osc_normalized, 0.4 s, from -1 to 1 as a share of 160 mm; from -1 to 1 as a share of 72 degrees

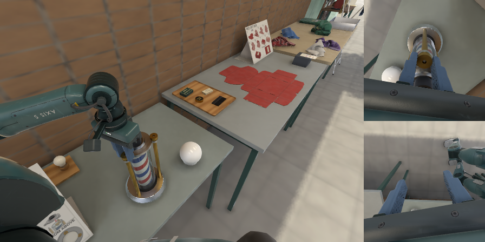R 330 -310 431, -1 0 -100, -100 9 1, 64. L 330 296 277, 0 -1 -100, 4 100 -1, 25. Base. Head 22 41. Camera 107 32 672, 70 28 -66, 38 -93 0

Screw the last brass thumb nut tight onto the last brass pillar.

[0.000, 0.000, 0.000, 0.000, 0.000, 0.000, -0.17, 0.000, 0.002, 0.002, 0.001, -0.001, -0.596, 0.60, 0.000, 0.000, 0.000, 0.000, 0.000]
